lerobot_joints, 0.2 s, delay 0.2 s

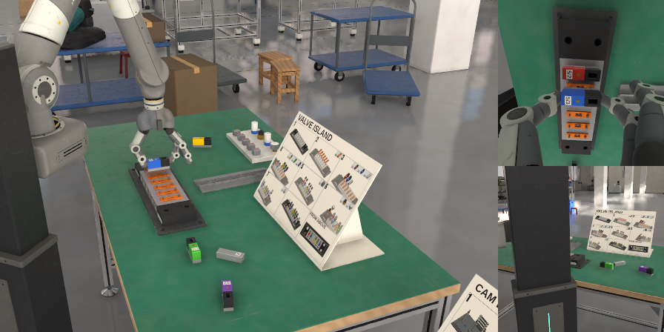R joints 7 32 -10 130 13 22 6, 437 -114 101, 0 1 -100, 69 -72 -1, 63, tips 0 -45 176, 30 94 176, 0 42 178, -30 94 177. Torso joints 866. Base. Camera -910 -951 809, 84 33 -42, 37 -93 0
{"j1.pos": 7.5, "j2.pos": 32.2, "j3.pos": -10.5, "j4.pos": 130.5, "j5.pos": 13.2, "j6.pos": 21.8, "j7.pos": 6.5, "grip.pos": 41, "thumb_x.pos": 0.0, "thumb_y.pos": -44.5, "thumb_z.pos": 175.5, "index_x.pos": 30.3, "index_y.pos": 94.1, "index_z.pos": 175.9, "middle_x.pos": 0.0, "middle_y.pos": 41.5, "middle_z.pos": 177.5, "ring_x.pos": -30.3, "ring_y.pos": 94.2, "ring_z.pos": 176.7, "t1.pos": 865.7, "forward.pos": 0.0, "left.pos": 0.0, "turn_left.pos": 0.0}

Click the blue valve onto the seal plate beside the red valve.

{"j1.pos": 8.7, "j2.pos": 33.6, "j3.pos": -9.3, "j4.pos": 130.3, "j5.pos": 14.3, "j6.pos": 20.2, "j7.pos": 6.1, "grip.pos": 32, "thumb_x.pos": 0.0, "thumb_y.pos": -11.1, "thumb_z.pos": 166.7, "index_x.pos": 30.3, "index_y.pos": 94.2, "index_z.pos": 175.9, "middle_x.pos": 0.0, "middle_y.pos": -7.5, "middle_z.pos": 159.6, "ring_x.pos": -30.3, "ring_y.pos": 94.9, "ring_z.pos": 176.2, "t1.pos": 865.8, "forward.pos": 0.1, "left.pos": 0.0, "turn_left.pos": 0.0}
